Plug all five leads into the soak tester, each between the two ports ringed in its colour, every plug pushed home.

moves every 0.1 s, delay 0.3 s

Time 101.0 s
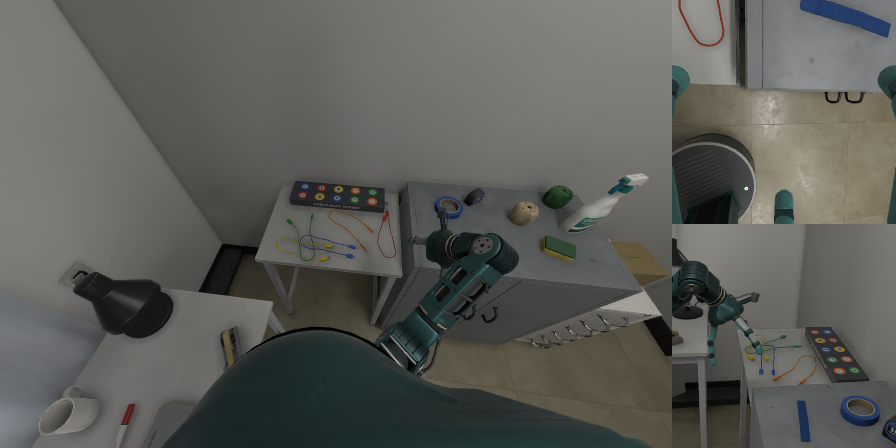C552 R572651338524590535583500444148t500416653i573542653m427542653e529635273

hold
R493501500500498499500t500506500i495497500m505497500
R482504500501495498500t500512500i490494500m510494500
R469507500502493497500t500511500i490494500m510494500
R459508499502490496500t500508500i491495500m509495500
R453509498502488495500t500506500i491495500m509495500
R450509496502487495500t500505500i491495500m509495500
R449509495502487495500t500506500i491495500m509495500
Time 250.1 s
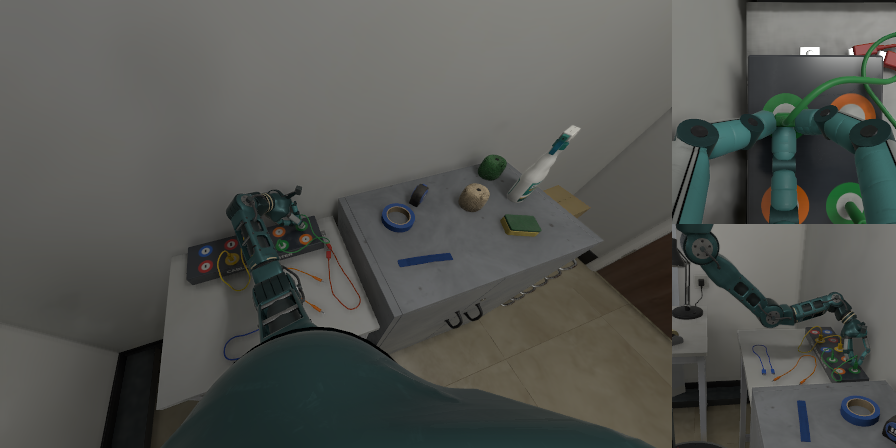C552 R463665381544588515485524404005t500485651i515509651m499500648e465624297

R503513499
hold
hold
hold
R502506499t500511494i486492492m509495493
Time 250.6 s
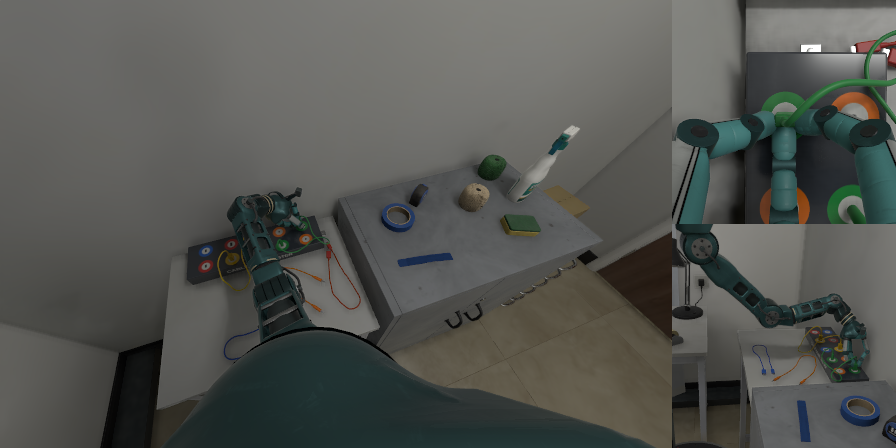C552 R463667381544588516485525404005t500485651i515508650m500500648e465624297

R501503499t500504498i495497498m503498498
R500501499t500499500i501500500m499500500
R500500499t500499500
R500499500t500499500i501501500m498501500
R500499500t500498500i502501500m498501500
R499497499t500495500i505503500m493504501
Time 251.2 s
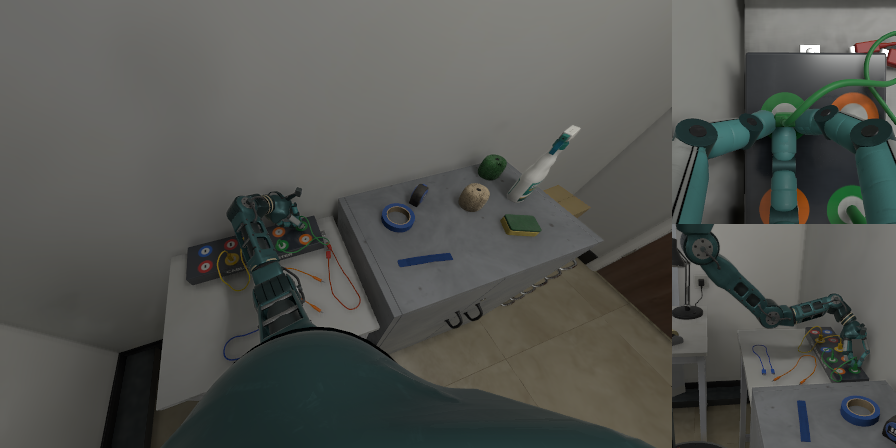C552 R463666380544588515485524404008t500483651i516509651m499501648e465624296

R497493499t500493501i506503501m486508503
R495486498t500494501i504502501m486508503
R492480499t500495501i500500501m489506503
R491477499t500496501i498499501
R491477499t500496501m497502501
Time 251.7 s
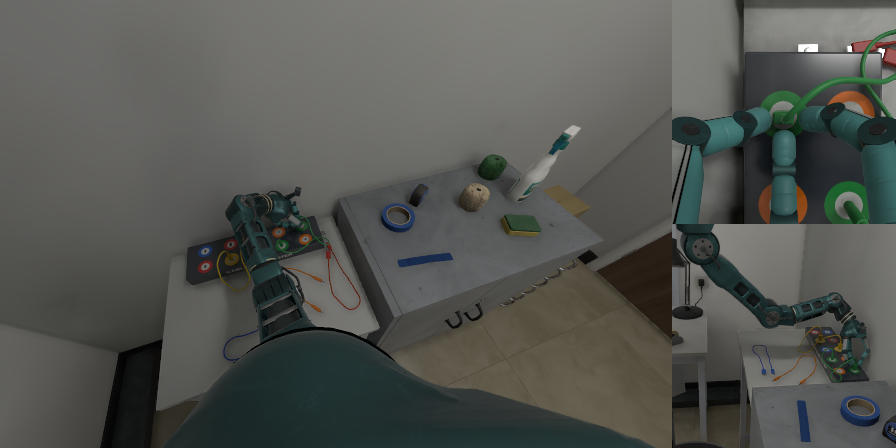C552 R462663380544589515485524404026t500477652i522512652m487508651e465624296

R493484500
Rt500497500
hold
hold
R499497502
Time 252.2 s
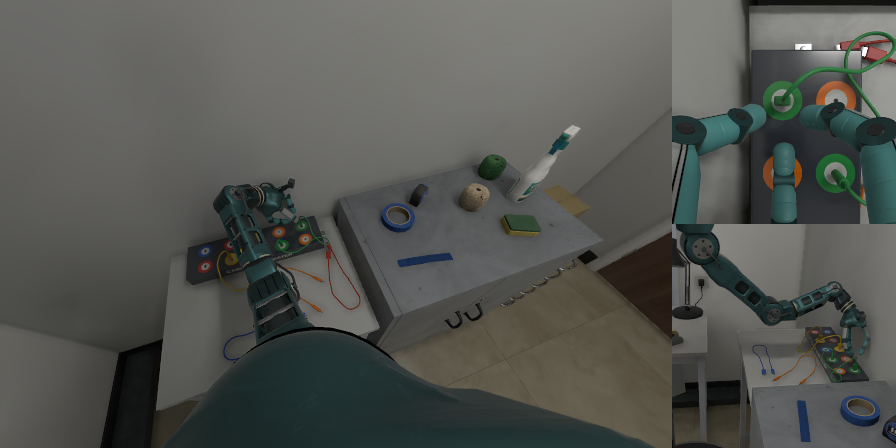C552 R459655379544589515485524404030t500475652i520511653m481511652e462623297

R499493502t500498500e499493502
R499487502e499486502
R499481502e499480502
R499476502e499477502
R499472502e498475503
R499472502e498475503
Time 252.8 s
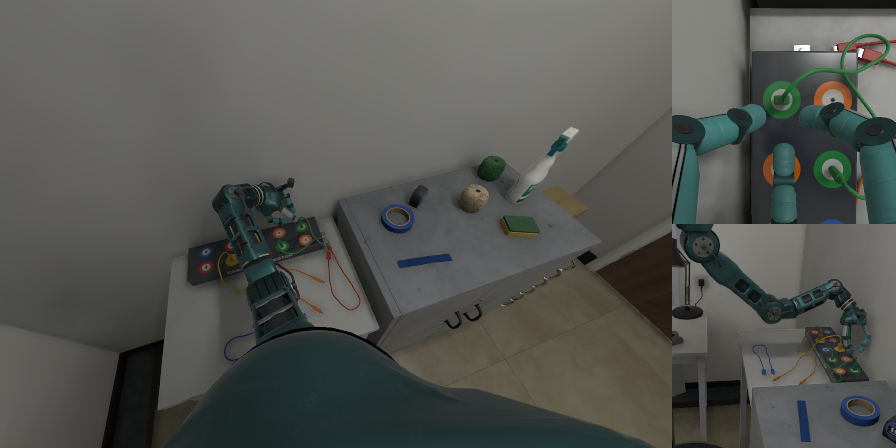C552 R459655379544589515485524404030t500475652i520511653m481511652e463621297

R499475502e499476502
R499478502e499476502
R499477502t500499501e499476502
R499476502e499476502
R499476502e499476502
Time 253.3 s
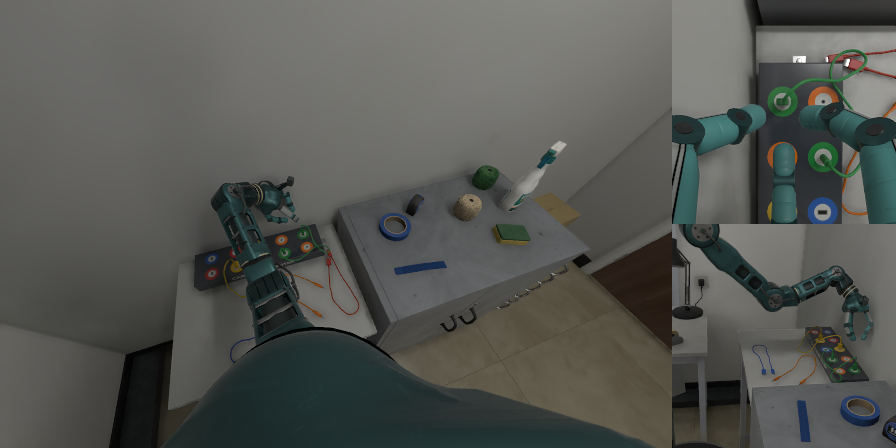C552 R459653379544589515485524404030t500475652i520511653m481511652e462621298

R499478502e499476502
R500477502e499477502
R500478502e499477502
R499478502e499477501
R499478502e499477501
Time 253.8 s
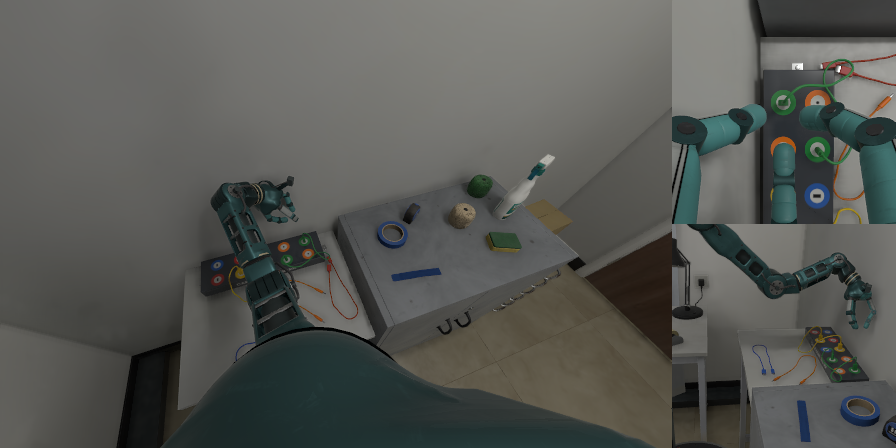C552 R458654379544589515485524404030t500475653i520511653m481511652e462621298

R499478502e499477501
R499479502e499477501
R500482502t500498500e500478500
R500488502e500484500
hold
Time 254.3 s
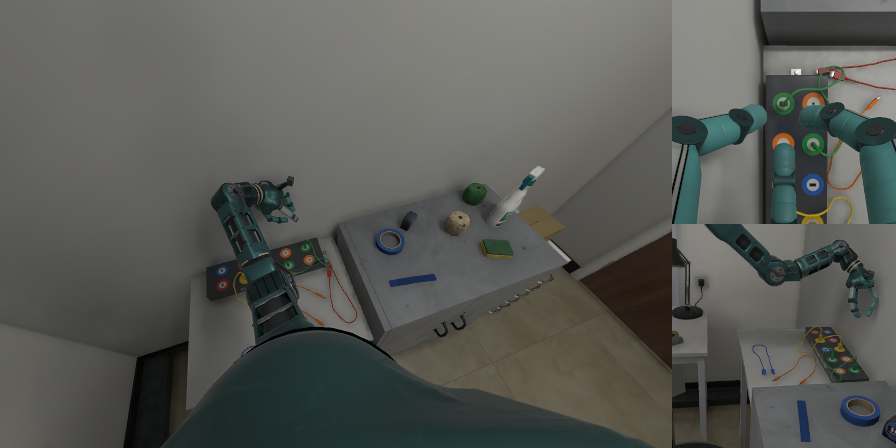C552 R458654379544589515485524404030t500475653i520511653m481511652e462622298

R499498502
Rt500499500
hold
hold
R501503497501504502500
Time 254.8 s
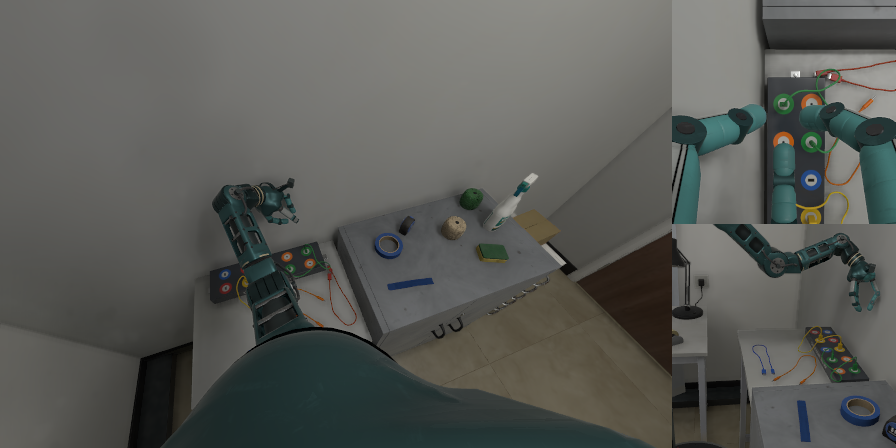C552 R459655379544589515485524404030t500475653i520511653m481511652e462623297

R504509492502508504500
R507515487502511505500t500501500
R508517483502514506500t500503500
R509519481503516507500
R509520480504516508500
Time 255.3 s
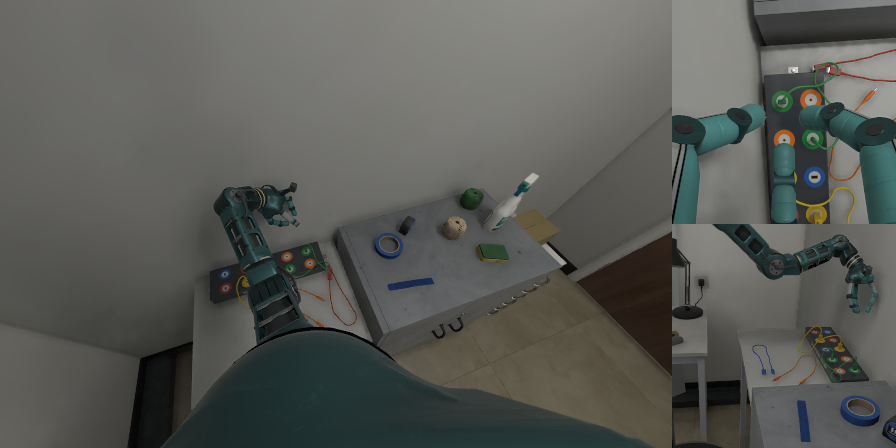C552 R460659375541590513474525407030t500474653i520511653m481511652e464625295

R509522480504516508500
R508522480503516507500
R508521480503517507500
R508520480504517507500
R509521479504516507500
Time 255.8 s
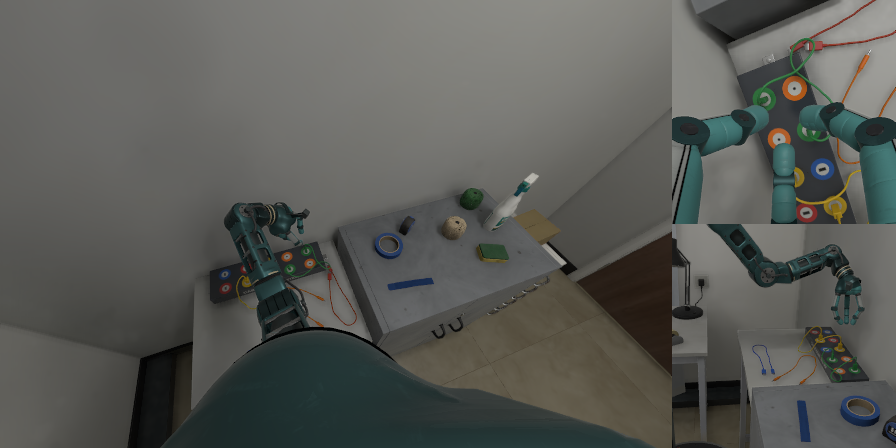C552 R464670365531595508444525421029t500477653i520511653m481511652e468631289

R509521479504516507500
R509520479504517507500
R508520479504517507500
R508520479503516507500
R508520478503516507500
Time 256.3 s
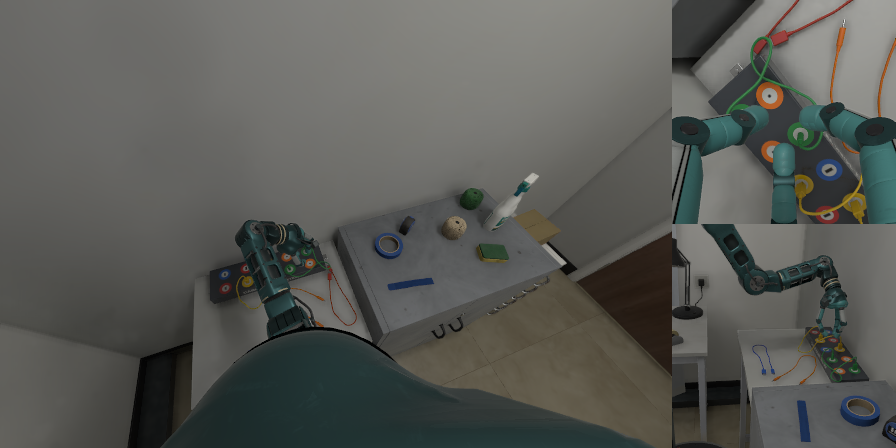C552 R468681353520598508420521444029t500477653i520511653m481511652e473637281

R508519478504517507500
R508520478504517506500
R507519478504517506500
R507518478504517506500
R508518478504517506500
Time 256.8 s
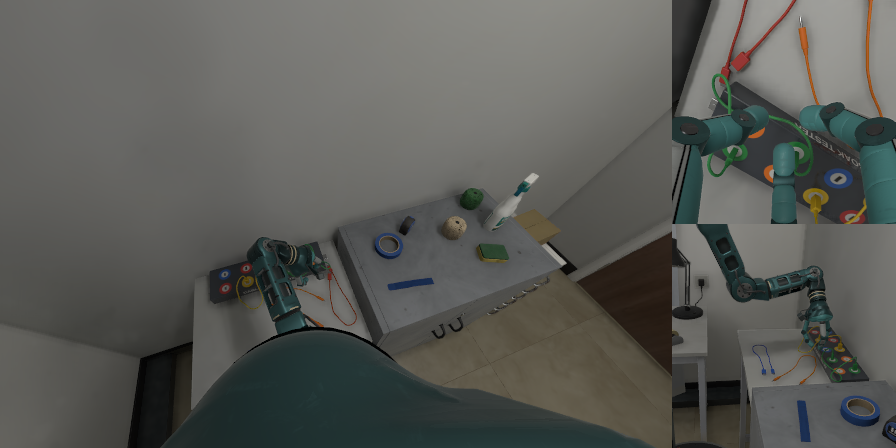C552 R472692342510599511405513473029t500477653i520511653m481511652e479642272

R508518477503517506500
R508517477503517506500
R508516477504517506500
R507515477504517506500
R507515476503517506500
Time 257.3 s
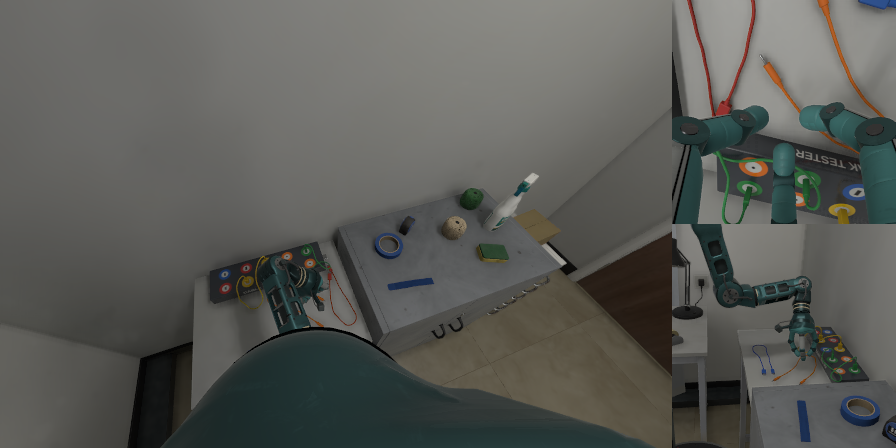C552 R476702329504599516400503506029t500477653i520511653m481511652e485646261

R507515476503517506500
R507514477504517505500
R507513478503516505500
R506512479503515505500
R504509483502512504500
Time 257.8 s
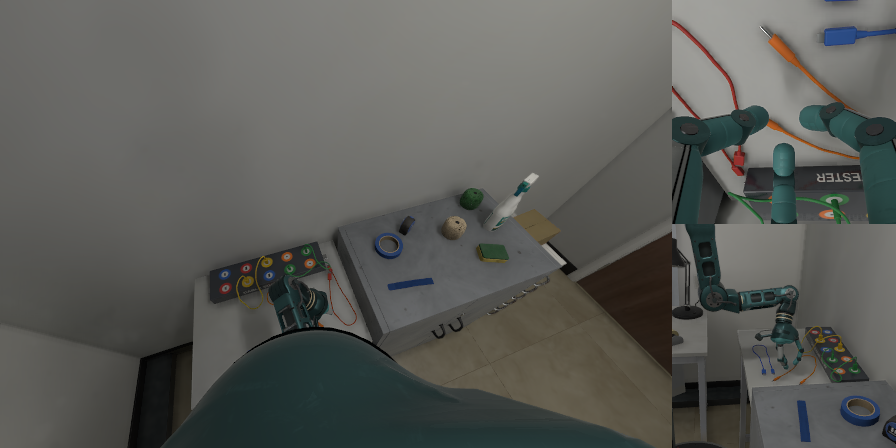C552 R480711316499597524409490540029t500477653i520511653m481511652e490648250

R503506487502509503500
R502503493501505501500
hold
hold
R499504502496499500500
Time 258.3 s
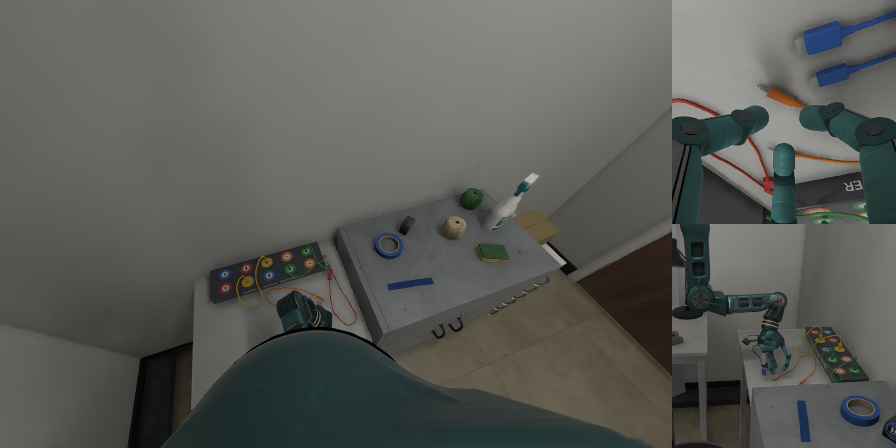C552 R482714309499596528417483554029t500477653i520511653m481511652e494648242

R499507503493499499500
R499507503493499499500
R499506502494500499500
R499505502494500499500
R500505502495499499500
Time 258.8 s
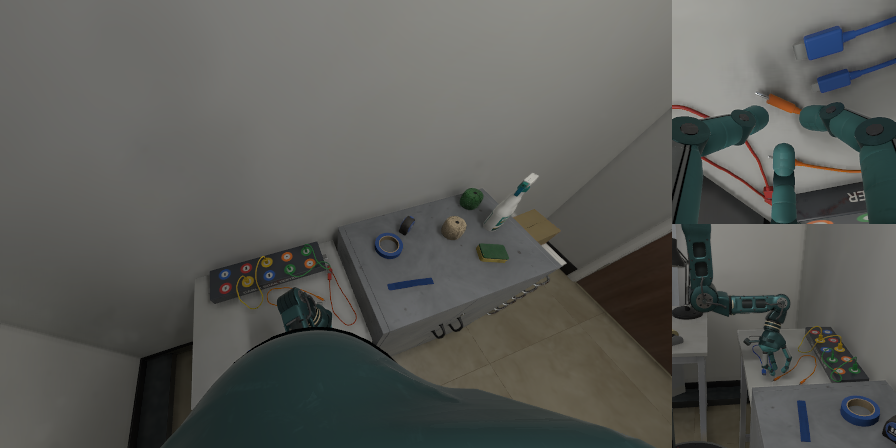C552 R482717310499598520417488554029t500477653i520511653m481511652e492648247

R500507501493499499500
R499509501491500498500
R499509502491500498500
R500508501492500498500
R500506500494500499500
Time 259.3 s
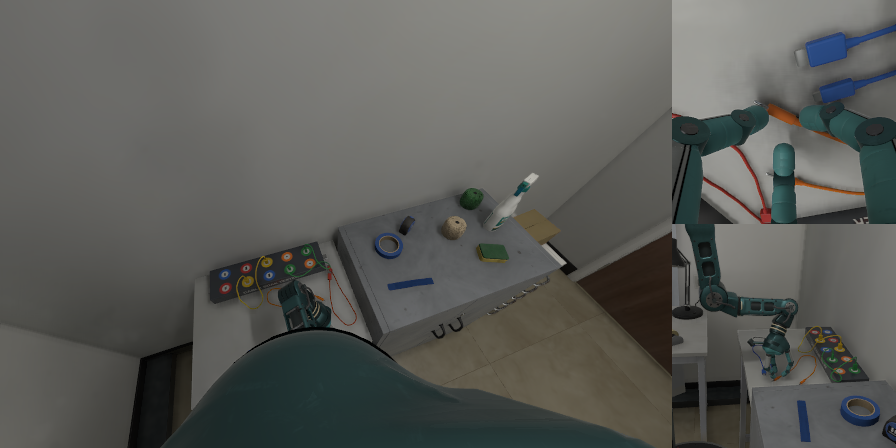C552 R481720310502600508416497555029t500477653i520511653m481511652e489647255

R500504500496500499500
R500503500498500500500
hold
Rt500499500
hold
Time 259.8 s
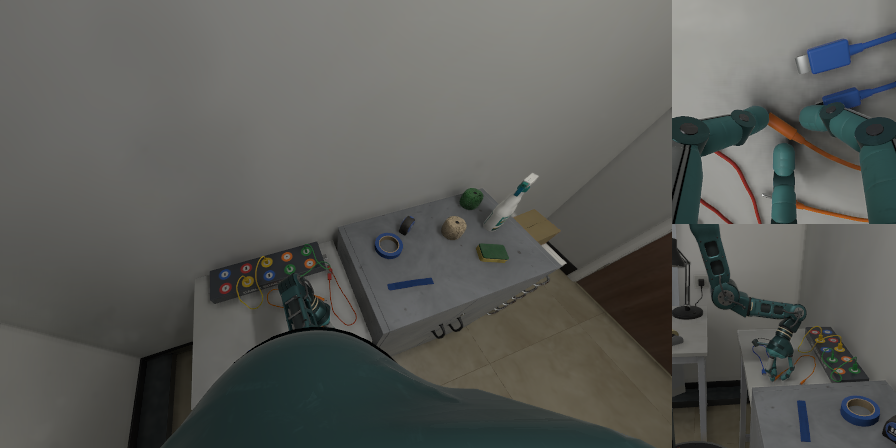C552 R481723310504600497416505554028t500478652i520511653m481511652e486646263

hold
Ri492496501m507496501
Ri492495500m508496500
Ri491495499m509495499
Ri489494497m511494497
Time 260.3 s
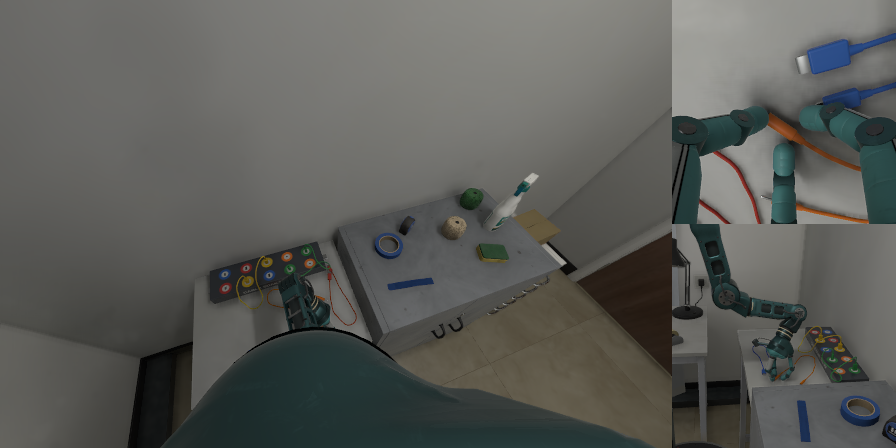C552 R481723310504600497416505554027t500477652i518511653m482511653e486646262

Ri490494497m510494497
Ri488493495m512493495
Rm512493494
Ri489494494
hold
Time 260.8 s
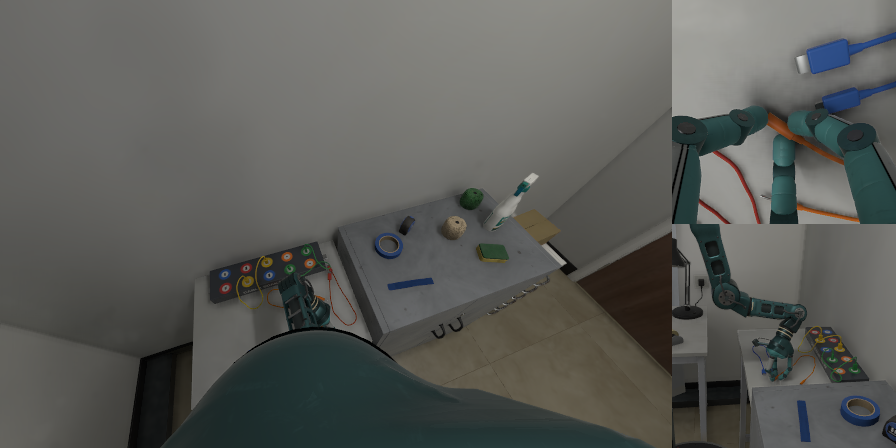C552 R481723310504600497416505554015t500477652i511506654m490506654e486646262

hold
R500500500502500501500t500509497i486492492m514492492
R500498500505500501500t500518492i474485482m525485482
R500494499508500502500t500525487i466480471m534480471
R500489499511500502500t500521488
R501488498512500502500
R501489499511500502500t500517490
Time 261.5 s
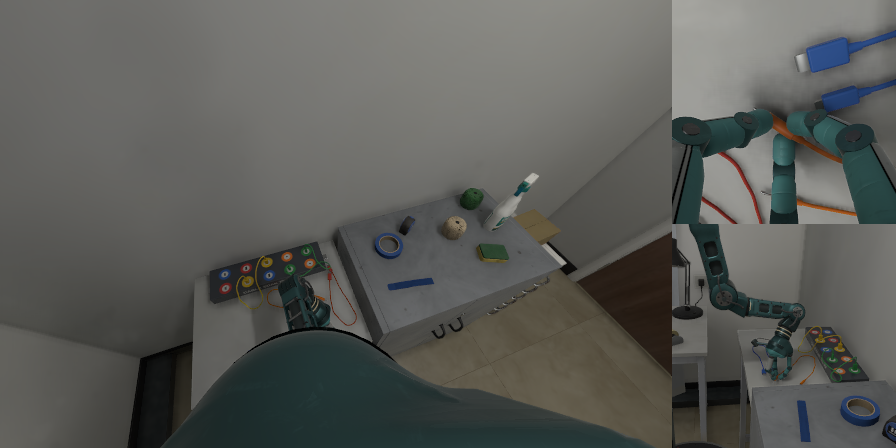C552 R481721310502600505416499555009t500485649i510506653m490506653e488647258

R500493499
R499498500502500501500
R500500501
hold
R500500500
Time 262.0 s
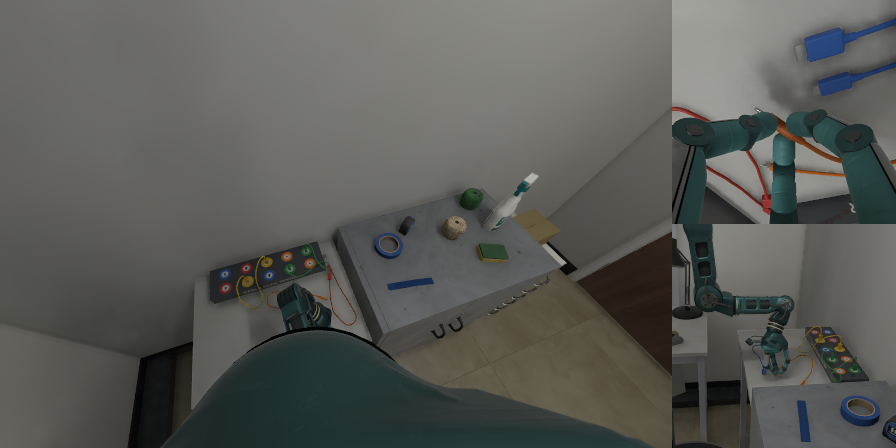C552 R481717310500598518416490554008t500485649i510506653m490506653e491648249

hold
Rt500506500
Rt500508502
Rt500510501
Rt500510500i470483476m529483476
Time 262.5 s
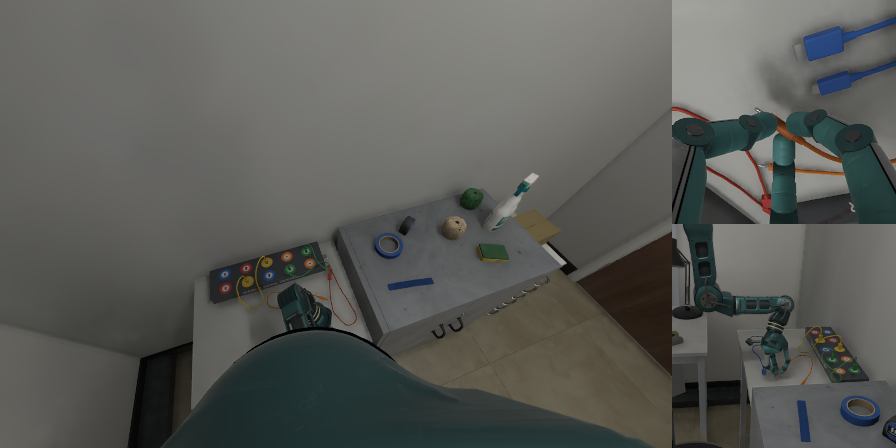C552 R481717310499598518416490554008t500485651i510506653m490506653e491648249

Rt500509499m529483477
Rt500508497
hold
hold
hold
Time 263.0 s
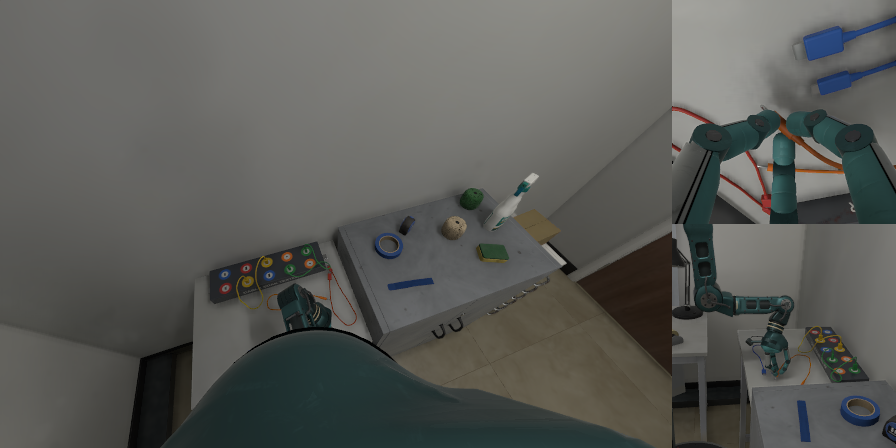C552 R481717310499598518416490554007t500487655i510506653m490506653e491648249

hold
R499491505501500502500
R498481513501500504500
R496477526502500509500
R494478538503500513500
R493480547504499516500
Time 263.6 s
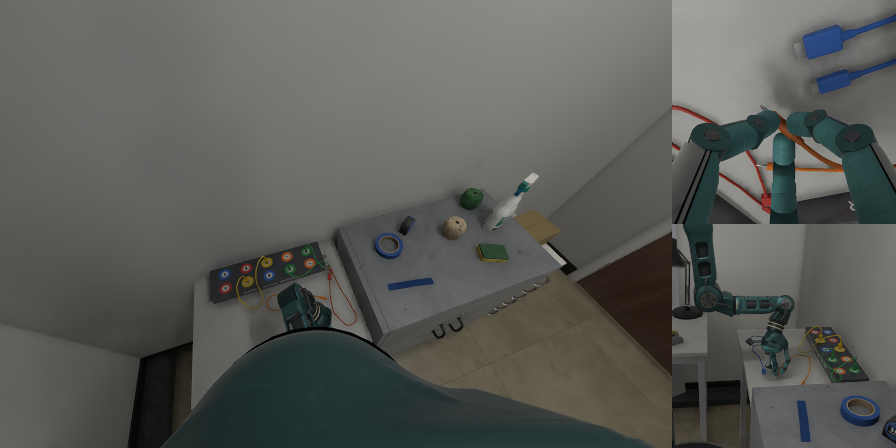C552 R481715312497598519417488554007t500487655i510506653m490506653e491648250

R493482550504498517500
R495482551504498517500
R496482550505498516500
R495487548506498517500
R493493546507498517500
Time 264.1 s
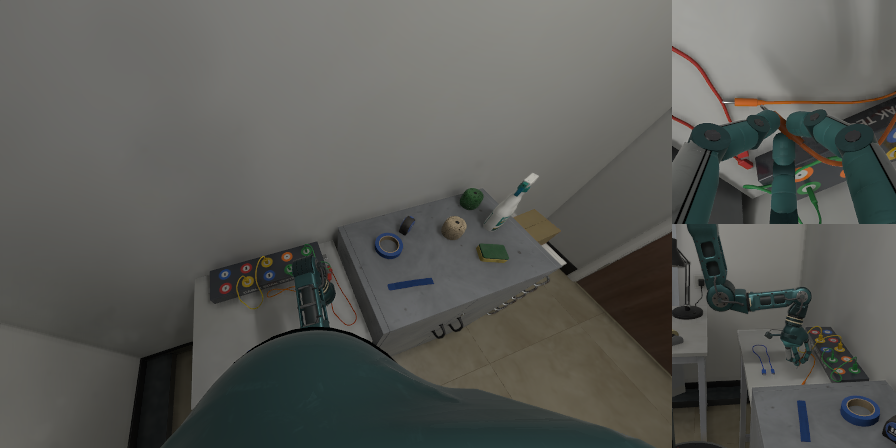C552 R477703334472593524422463551007t500487655i510506653m490506653e490645266

R493498543508498516500
R493503538508499514500
R495509526506501511500
R497514515504501507500
R499510506
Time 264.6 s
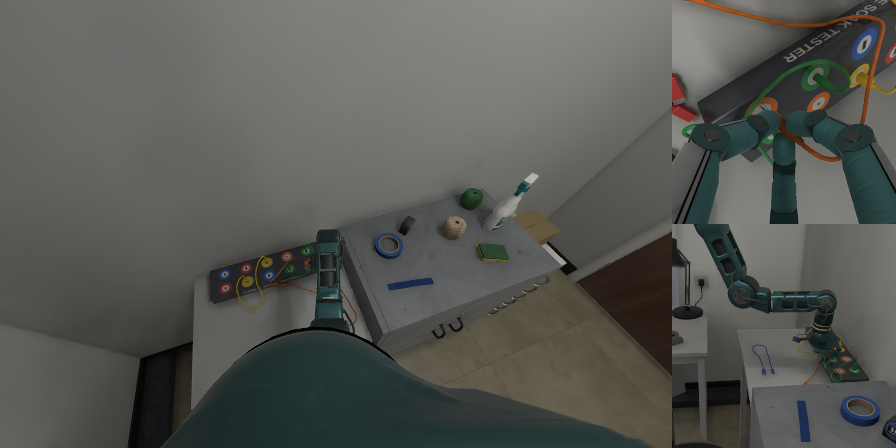C552 R473698360444576533436435542007t500487655i510506653m490506653e494639283

hold
hold
hold
hold
hold
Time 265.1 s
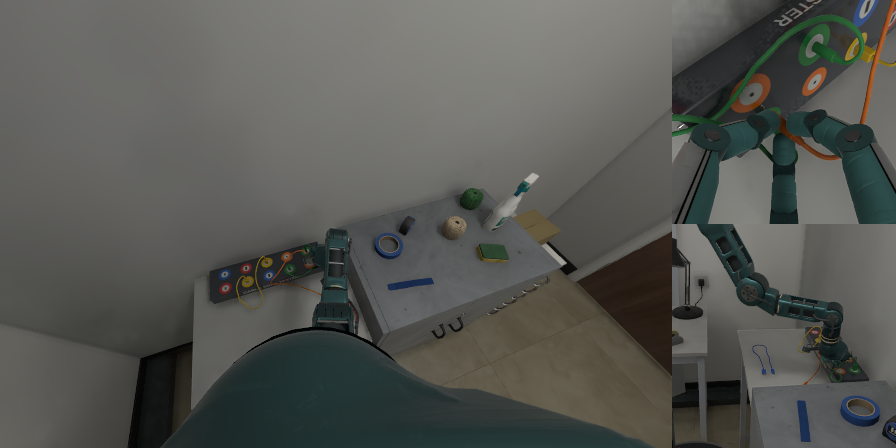C552 R472702366438569537442428539007t500487655i510506653m490506653e495637286

R494506504498500495500
R489511507496500490500
R491509505496500488500
R497507501496500490500
R501504500
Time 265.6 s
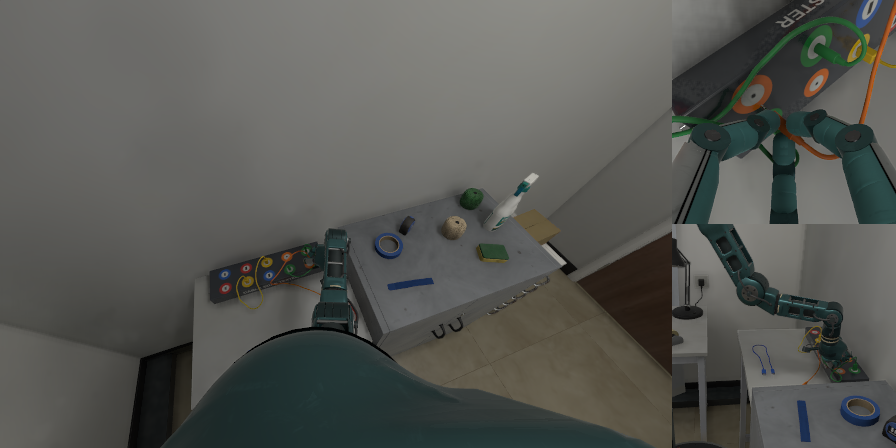C552 R470704367442573535439432540007t500487655i510506653m490506653e492635290

R502502500
R502503499
R501503499
R500502499
hold
